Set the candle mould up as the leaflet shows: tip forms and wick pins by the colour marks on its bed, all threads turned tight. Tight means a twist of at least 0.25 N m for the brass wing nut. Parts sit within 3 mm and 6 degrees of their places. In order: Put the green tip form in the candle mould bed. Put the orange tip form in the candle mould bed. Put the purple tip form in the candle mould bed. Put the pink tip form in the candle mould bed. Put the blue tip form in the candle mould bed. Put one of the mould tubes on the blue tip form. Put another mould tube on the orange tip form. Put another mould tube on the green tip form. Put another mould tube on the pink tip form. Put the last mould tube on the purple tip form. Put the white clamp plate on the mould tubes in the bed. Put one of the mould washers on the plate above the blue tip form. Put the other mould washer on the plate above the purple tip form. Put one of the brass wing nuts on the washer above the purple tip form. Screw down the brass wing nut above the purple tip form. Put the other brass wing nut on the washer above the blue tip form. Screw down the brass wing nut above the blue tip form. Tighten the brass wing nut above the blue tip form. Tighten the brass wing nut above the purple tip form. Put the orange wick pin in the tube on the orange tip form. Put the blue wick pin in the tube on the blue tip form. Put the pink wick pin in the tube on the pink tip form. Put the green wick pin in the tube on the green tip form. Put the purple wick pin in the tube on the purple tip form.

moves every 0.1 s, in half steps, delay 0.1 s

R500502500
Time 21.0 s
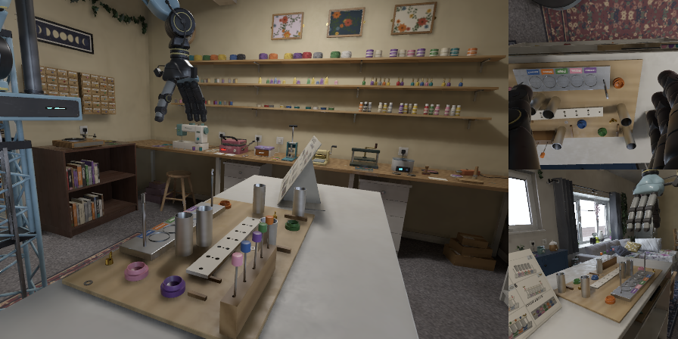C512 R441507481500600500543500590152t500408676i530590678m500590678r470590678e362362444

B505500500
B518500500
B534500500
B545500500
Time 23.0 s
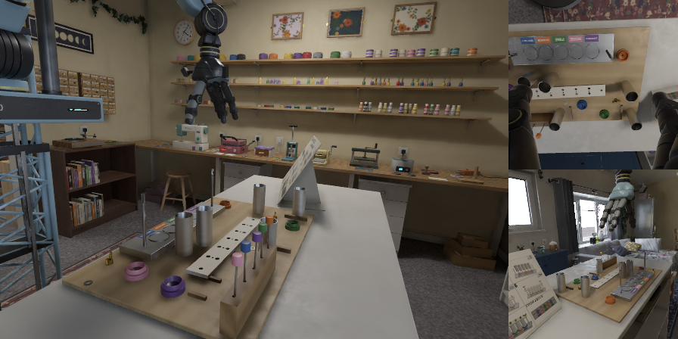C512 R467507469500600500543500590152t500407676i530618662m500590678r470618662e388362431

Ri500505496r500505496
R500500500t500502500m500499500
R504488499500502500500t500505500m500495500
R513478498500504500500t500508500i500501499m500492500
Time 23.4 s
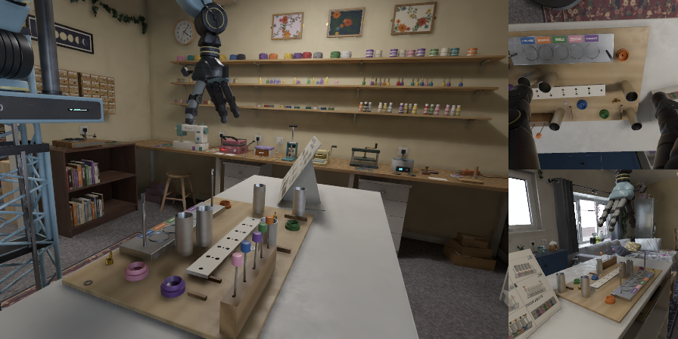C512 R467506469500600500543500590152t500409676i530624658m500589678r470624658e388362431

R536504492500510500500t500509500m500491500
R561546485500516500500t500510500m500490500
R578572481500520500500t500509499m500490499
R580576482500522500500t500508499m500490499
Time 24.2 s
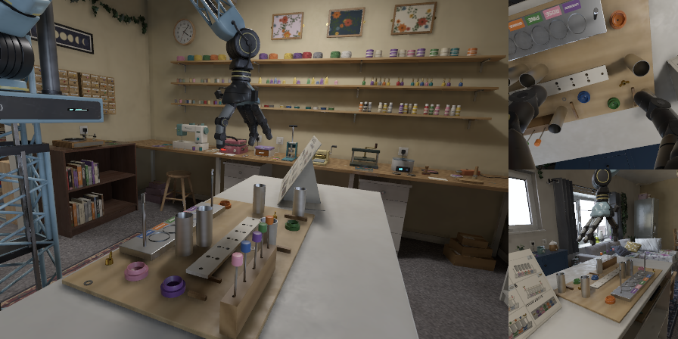C512 R493525463498600500565501576112t500428676i530625657m500564678r470624657e410379430

R578574483499522496500t500508500m500489500
R578572481499522496500t500508500m500488500
R578574481501522498500t500509500m500488500
R578574481501522498500t500509500m500488500
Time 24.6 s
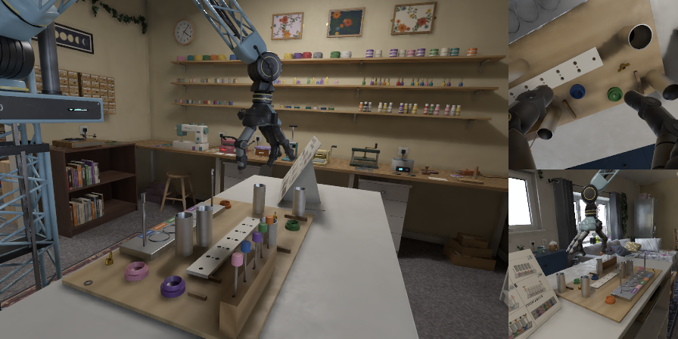C512 R509540459499600500576501565090t500436676i530625657m500550678r470624657e424394432

R578574481499522496500t500509500m500495500
R578574483499520496500t500509500m500496500
R575576485499520498500t500509500
R572580484499520498500t500510500m500498500
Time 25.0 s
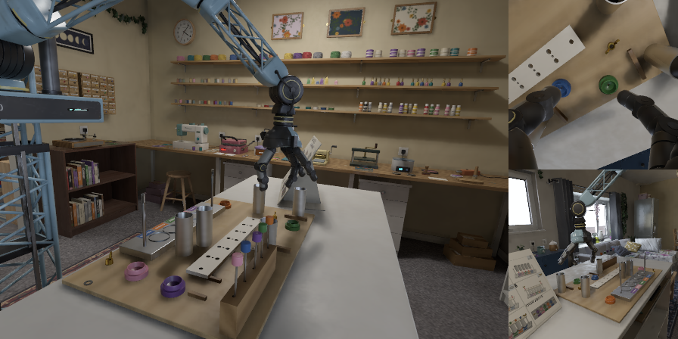C512 R526556456499600500585501552072t500446676i530625657m500542678r470624657e436413434

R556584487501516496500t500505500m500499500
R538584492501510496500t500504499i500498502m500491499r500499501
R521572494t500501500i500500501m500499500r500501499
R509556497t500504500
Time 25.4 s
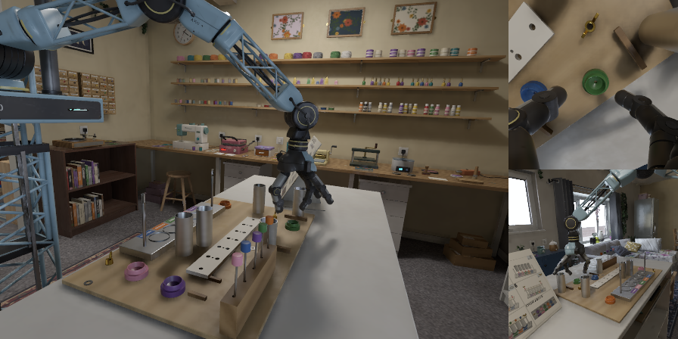C512 R537573454499600500590501543060t500454676i530624657m500537678r470624658e445434436

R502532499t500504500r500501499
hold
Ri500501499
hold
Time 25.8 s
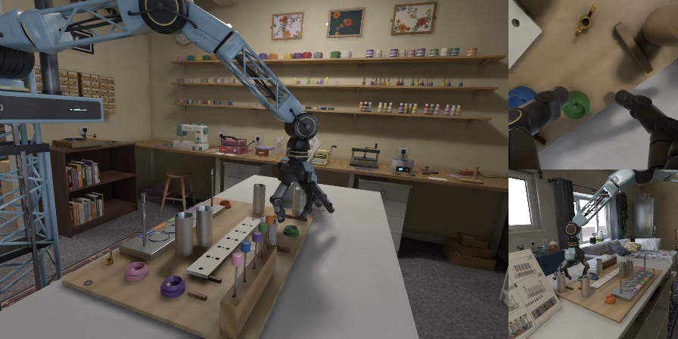C512 R537578453500600500590500543059t500457676i530623658m500539678r470625657e446440436

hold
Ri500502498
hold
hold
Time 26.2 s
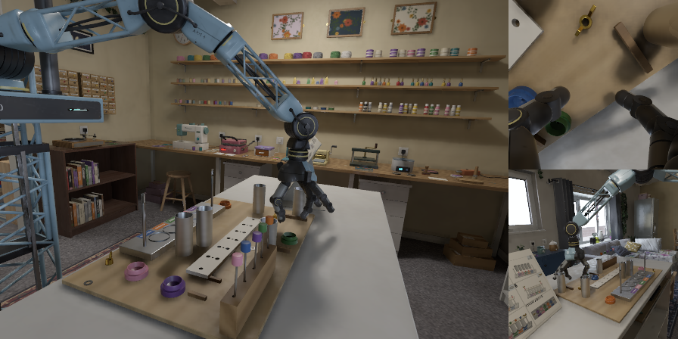C512 R537578453500600500590500543059t500457676i530623658m500539678r470625657e446440436

R499484496
R496470486
R488474455500496500500
R481494422500490500500
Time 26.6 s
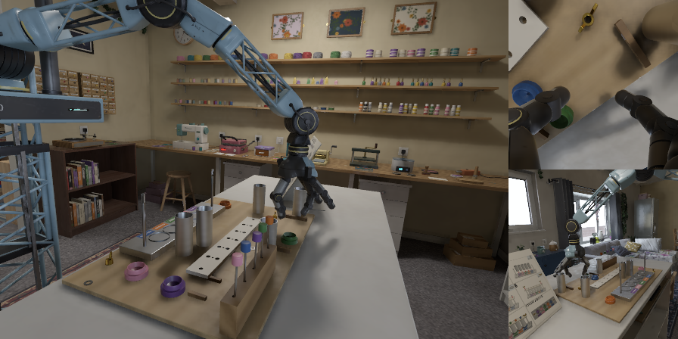C512 R537574451500600500590500543059t500457676i530623659m500539678r470625657e445437435

R478506404500488500500
R478512406499488502500
R484520433499492502500
R492528464500496500500
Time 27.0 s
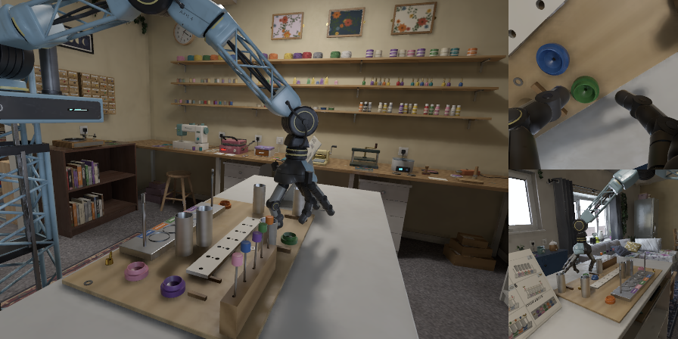C512 R532575432500600500586500551059t500457676i530623659m500539678r470625657e443433424

R496522486
hold
hold
hold
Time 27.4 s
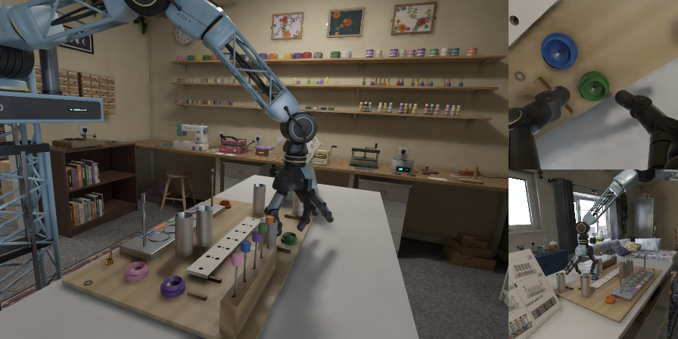C512 R532578430500600500586500552059t500457676i530623659m500539678r470625657e443435421

hold
hold
R500514500
R502528499t500502500i500502498m500498500
R502536499t500505500m500495500
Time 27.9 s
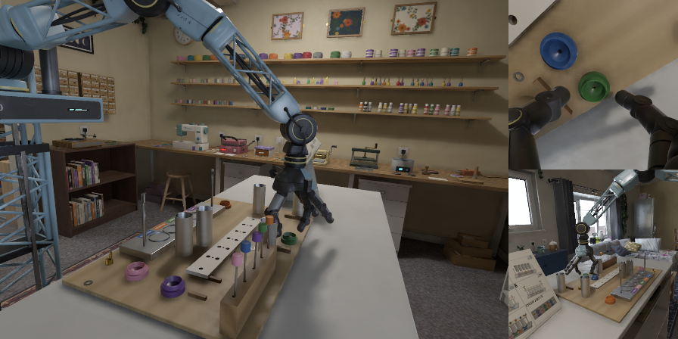C512 R532580430500600500586500552059t500457676i530623659m500539678r470625657e443436421

R500530500t500509500m500491500
R498520501t500511500m500489500
Rt500504500m500498500
Rt500504499i500502498m500496499r500498502
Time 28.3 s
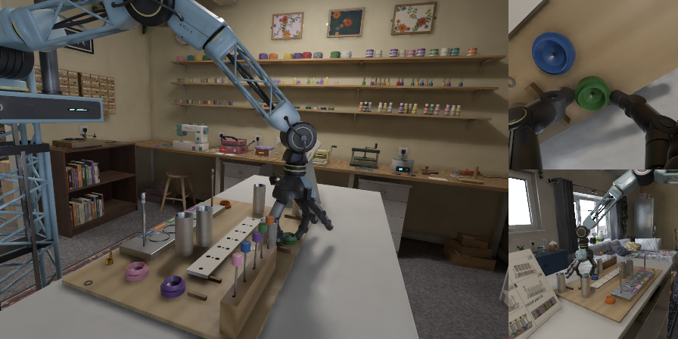C512 R532584429500600500586500552044t500464676i530622659m500532678r470625657e444440421

Rt500506498i500498502m500491497r500493506
Rt500508498i500494505m500488497r500493506
Ri500492507r500492506
R502502501t500508498i500492506r500492506
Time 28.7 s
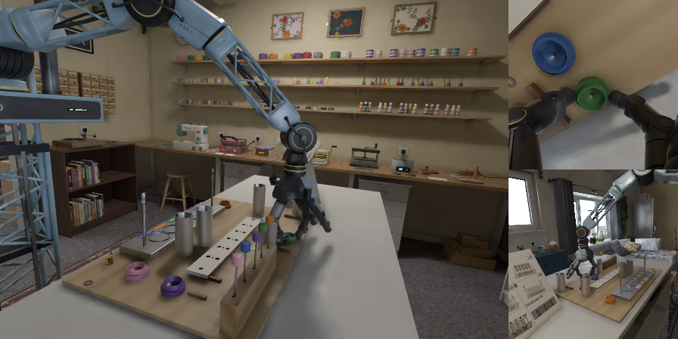C512 R532584429500600500586501552042t500464676i530617663m500530677r470619662e444440421

R499486502i500493505r500492506
R493464502501502498500t500509498i500494504r500492505e489464488
R463452506500508500500i500495503r500492505e479434492
R431454509500516500500i500496503r500492505
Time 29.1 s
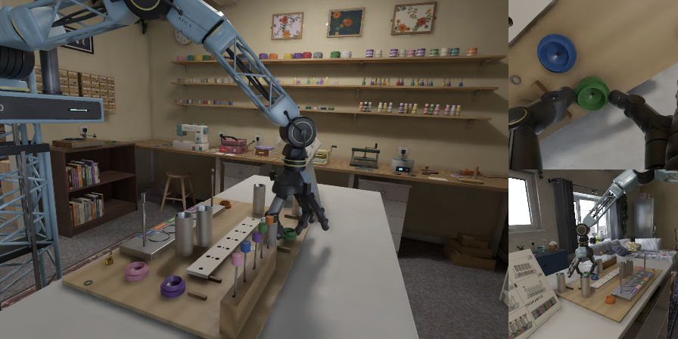C512 R531580430500600500586500551042t500465675i530609670m500530678r470609669e443437420

R410470515500520500500i500496502r500492505
R399484518500524500500r500492504
R392494518501524502500i500499500
R391494516501524502500i500497502m500489497r500496502
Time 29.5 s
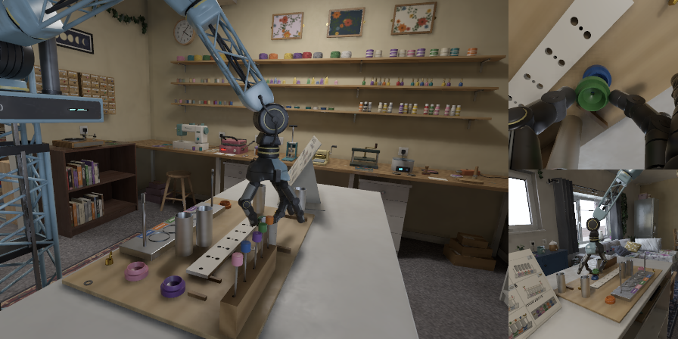C512 R511574433501600500593499537042t500465675i530604672m500530678r470599675e437418422

R390492518501524502500i500495502r500496501
R392492518499526502500
R394494519499526502500
R392494518499524502500i500496502
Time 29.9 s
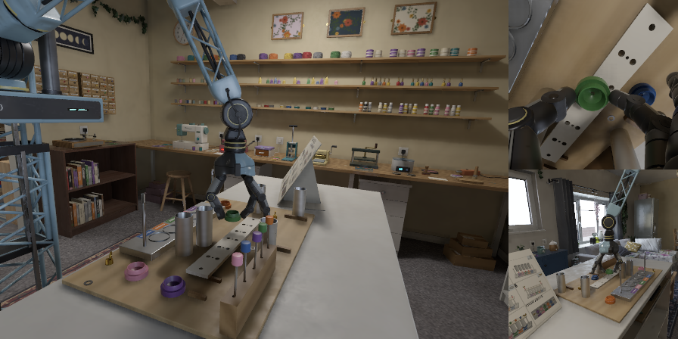C512 R488572437501600500598499519042t500465676i530599675m500530678r470594676e430404428

R393494516499524502500
R392494518501524502500
R397502517501522502500
R406514516499520502500
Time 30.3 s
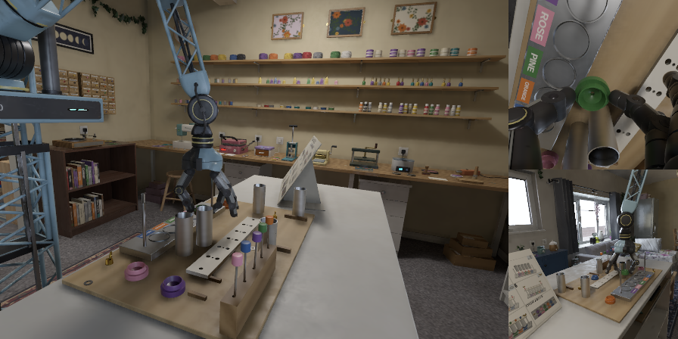C512 R465570441501600500600499501042t500465676i530595676m500530678r470594676e424394435

R436530510499514502500
R471540506
R494530500499502502500
hold
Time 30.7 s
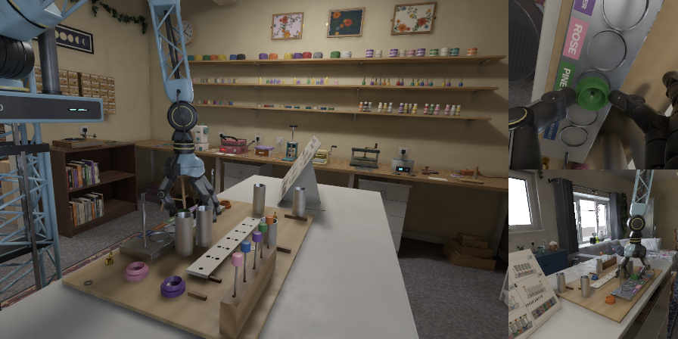C512 R453576442500600500600500492042t500465676i530595676m500530678r470594676e425394440

hold
hold
R501504498
hold
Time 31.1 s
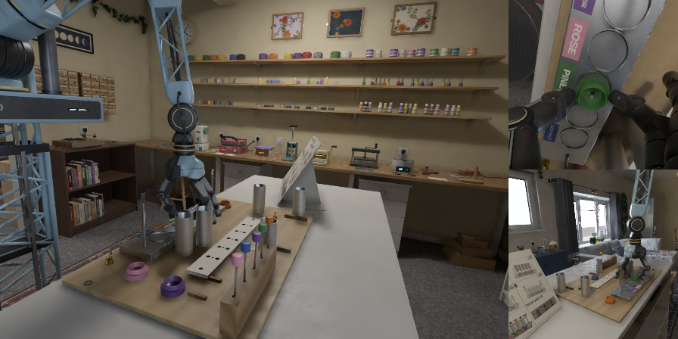C512 R453576442500600500600500492042t500465675i530595676m500530678r470594676e426395441

hold
R500504500
hold
hold
hold
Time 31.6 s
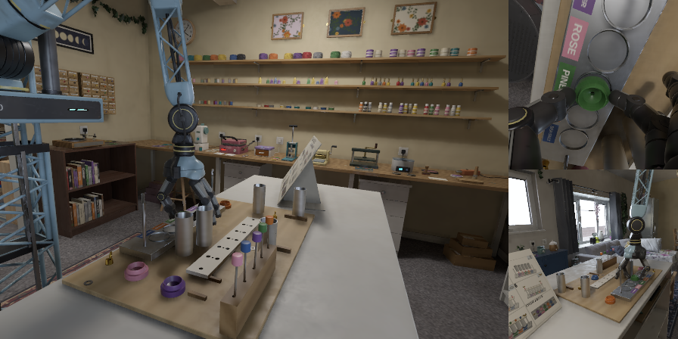C512 R453577442500600500600500492042t500465675i530595676m500530678r470594676e426395441

R500506500
R502512501
R502516501
R502514499
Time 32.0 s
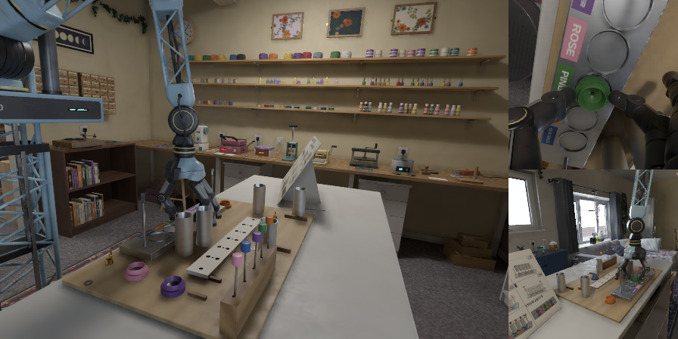C512 R454578442500600500600500492042t500465676i530595676m500530678r470594676e427396441

R501508498
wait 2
R500508500t500504500m500494499
Rt500499500m500499500
Rm500501500
Rt500499500
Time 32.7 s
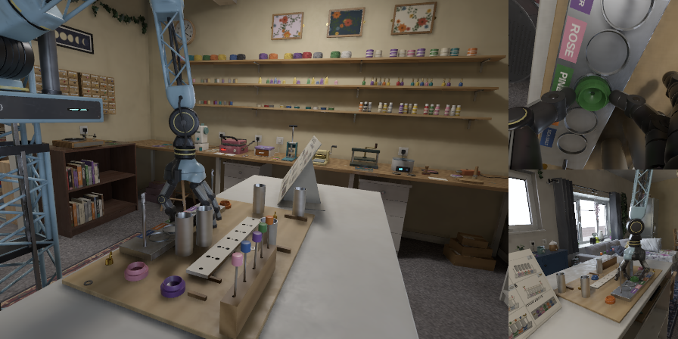C512 R454579442499600500600501492042t500465676i530595676m500531678r470594676e427397441

Rt500499500m500501500
Rt500498500i500502499m500502500r500502499
Rt500493500i500505497m500507500r500506498
Rt500492501i500517491m500509501r500517491
Rt500491501i500519489m500509501r500520489
R498508499t500491501i500516489m500508501r500519488
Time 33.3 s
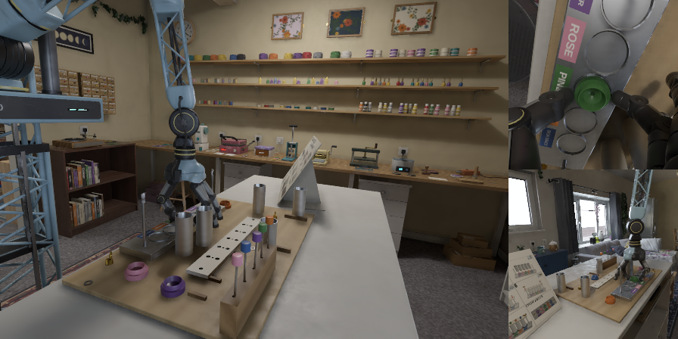C512 R454579442500600500600500492049t500462675i530602673m500535677r470601673e427398441

Rt500491501i500513490m500508501r500513490
Rt500492502i500510492m500507502r500508493
Rr500505495
R498504499t500496501i500503497m500505501r500504497
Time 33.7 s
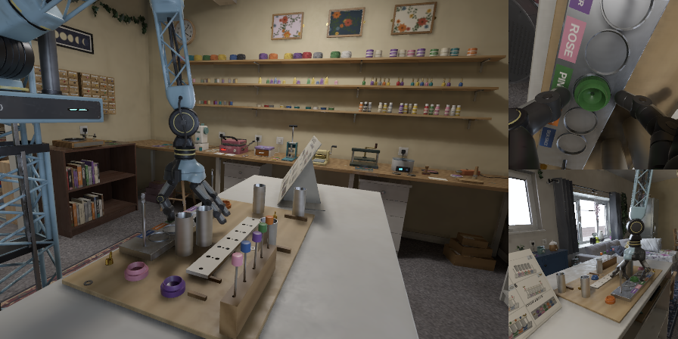C512 R454579442500600500600500492058t500458675i530622660m500539677r470621660e427397441

R498490499t500499501m500503501
R500466500t500501500m500501500
R500438500t500501500i500502498
R499420502t500504499i500502498m500493499r500498501
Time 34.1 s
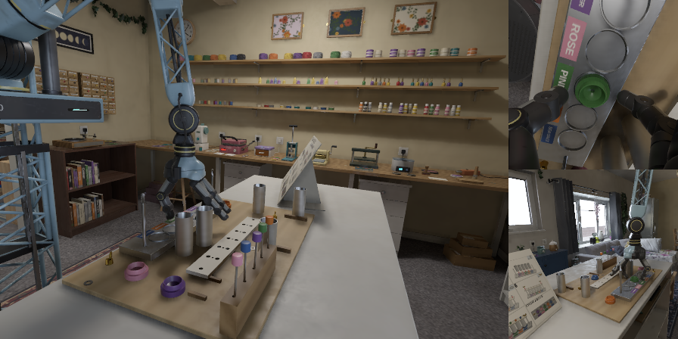C512 R454576442500600500600500492063t500455676i530622660m500542678r470625657e425394440

R502416509502504501500t500502500i500503497m500499500r500499500
R509418519502508501500t500503500i500503497m500496500r500499500
R519430541500520500500t500501500i500505496m500502500r500502499
R531446565500532500500t500499500
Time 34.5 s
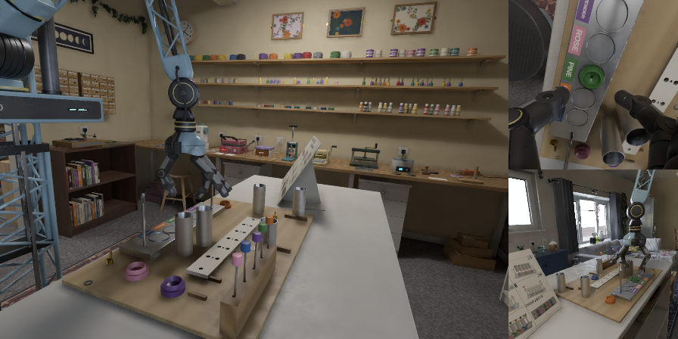C512 R455558444500600500599500489057t500458676i530621661m500539678r470623658e413381440

R542462585499542502500t500499500m500502500
R548474593501546502500i500501499
R546480597502546501500
R546480597501546498500
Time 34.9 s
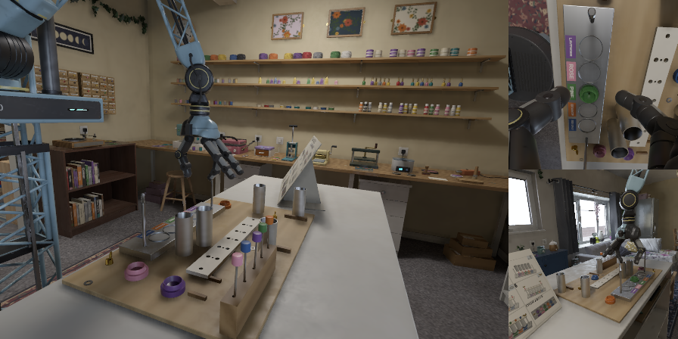C512 R463549460500600500592500461058t500458676i530625657m500540678r470625657e409377453

R546478597501546498500
R546482597500546500500
R544498590500544500500
R540516583500540500500
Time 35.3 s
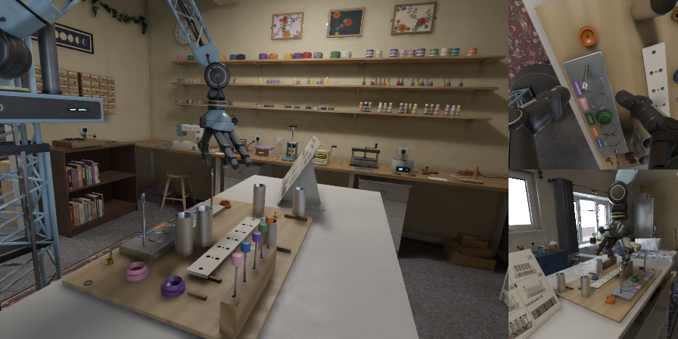C512 R472544481500600500573500432058t500458676i530625657m500540678r470625657e408379470

R527546556501528498500
R513574527501514498500
R504590507
R502590501
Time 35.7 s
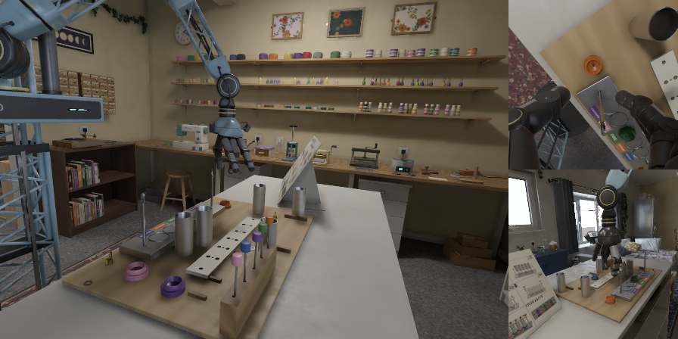C512 R478552493499600500556500417059t500458676i530625657m500540678r470625657e413389482

R501590498
R499586498
R499574498
R498556499
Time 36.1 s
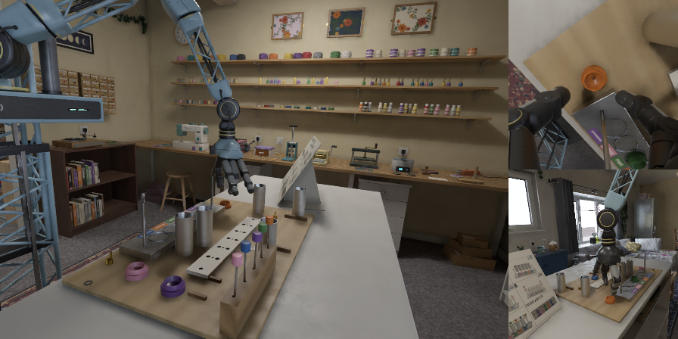C512 R479571494499600500556500417059t500458676i530625657m500540678r470625657e422401484

R498530499
hold
hold
hold
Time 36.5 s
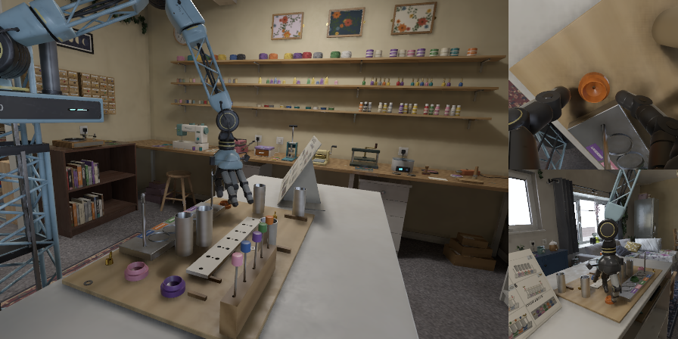C512 R479578494500600500556500417059t500458676i530625657m500540678r470625657e426407485

hold
hold
hold
R500500500
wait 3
R499514498
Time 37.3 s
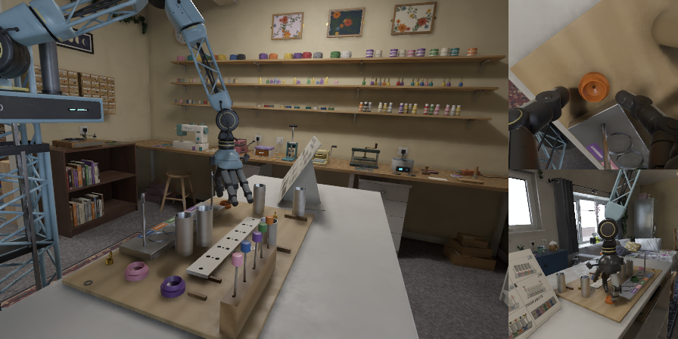C512 R479578494500600500556500417059t500458676i530625657m500540678r470625657e425406485

R497528497t500502500m500499500
R499534498t500505500m500495500
R501530498t500509500m500492500
R500518500t500511500m500489500
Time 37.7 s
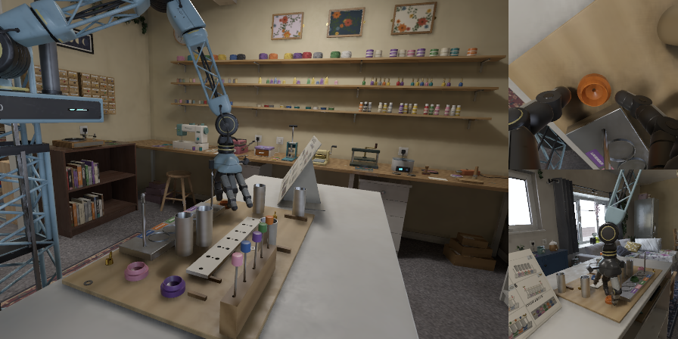C512 R478582493500600500556500417056t500459676i530625657m500539678r470625657e427410485

R500508500t500504500m500498500
Rt500503499i500498502m500496499r500499501
Rt500505498i500494505m500491497r500495504
Rt500507498i500493506m500488497r500492507
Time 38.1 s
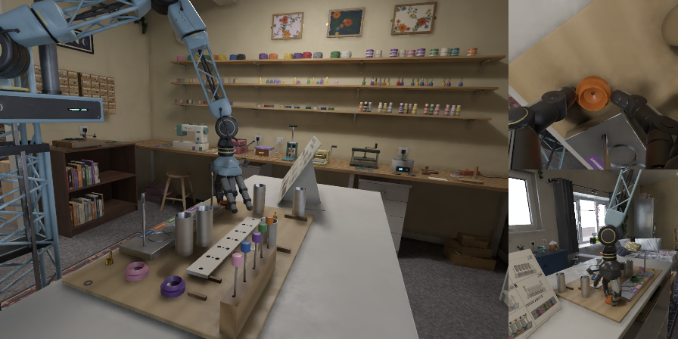C512 R478584493500600500556500417044t500465676i530625657m500533678r470625657e428411484

Ri500493506m500490498r500493506
R501502498t500508499i500492506m500490498r500492506
R501484498i500492506m500490498r500491506
R501462498i500492506r500493505
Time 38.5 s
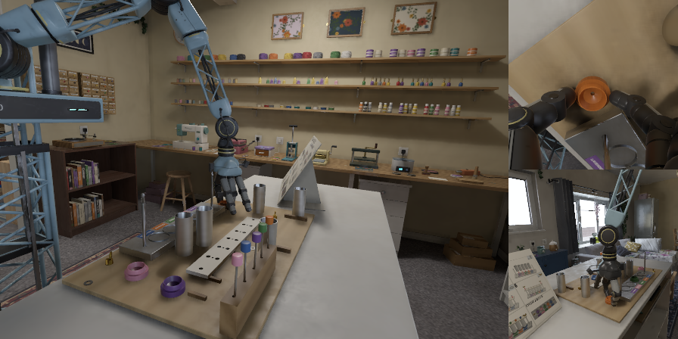C512 R478584493500600501556501417042t500465676i530616664m500531677r470616664e428411484

R500436500t500508498i500492505r500492505
R498420499i500494504m500489497r500492505e464438489
R498412499
R498412499i500497502r500495503
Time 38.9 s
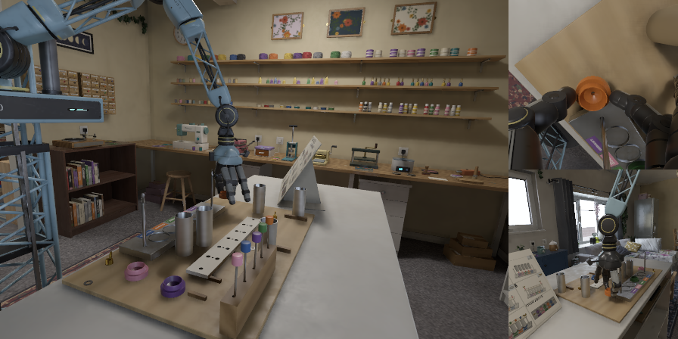C512 R478572493500600500556500417042t500466676i530606671m500532678r470606671e423402483

R499414502
R499414502
R497416495499496502500
R491422481499488502500
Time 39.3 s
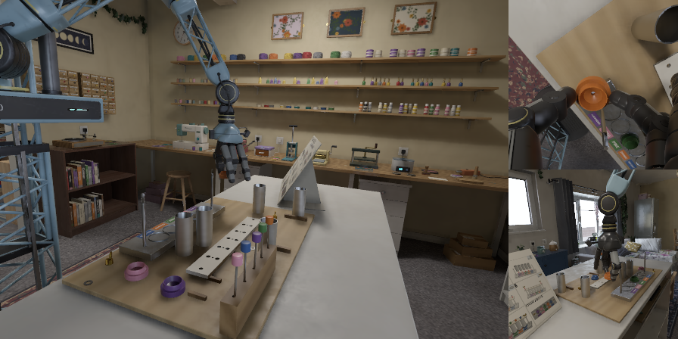C512 R478553493501600500556500417042t500466676i530604673m500532678r470601674e413388481

R479444452499470502500
R466472425500450500500
R458500410499438502500
R456516403499434502500
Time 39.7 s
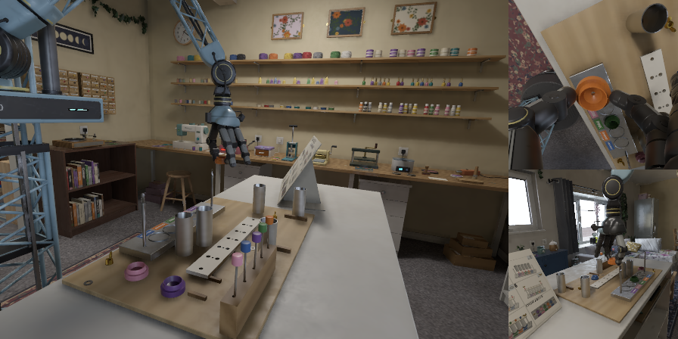C512 R474540484501600500573500431042t500466676i530603673m500532678r470601674e406378471

R456522403499434502500
R454522401499434502500
R454522401499434502500
R456524403500434500500
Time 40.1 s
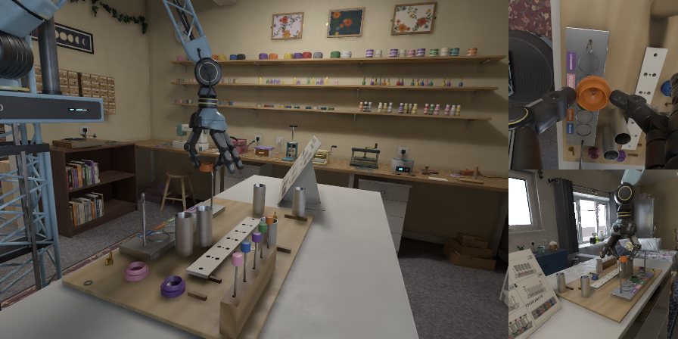C512 R465544464500600500597500475042t500466676i530603673m500532678r470601674e407375453

R456524403500434500500
R454524403499434502500
R455530405499436502500
R459540413498442499500
